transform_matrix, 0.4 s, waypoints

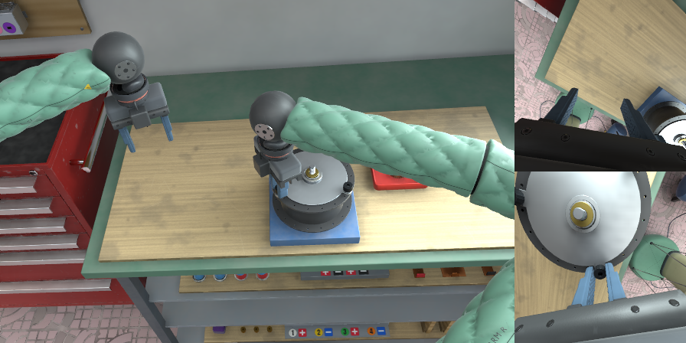R 642 -258 157, 0 0 -100, -93 -36 0, 18. L 740 -4 249, 0 0 -100, 23 -97 0, 70. Camera 57 -214 930, 64 0 -77, -10 -99 -8
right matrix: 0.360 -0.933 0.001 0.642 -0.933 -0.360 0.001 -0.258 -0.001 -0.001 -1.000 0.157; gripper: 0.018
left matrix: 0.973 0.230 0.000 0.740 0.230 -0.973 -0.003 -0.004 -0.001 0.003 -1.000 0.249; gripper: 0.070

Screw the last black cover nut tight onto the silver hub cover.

right matrix: 0.461 -0.887 -0.001 0.643 -0.887 -0.461 0.002 -0.258 -0.002 0.000 -1.000 0.156; gripper: 0.033
left matrix: 0.973 0.230 -0.001 0.741 0.230 -0.973 -0.004 -0.004 -0.001 0.004 -1.000 0.249
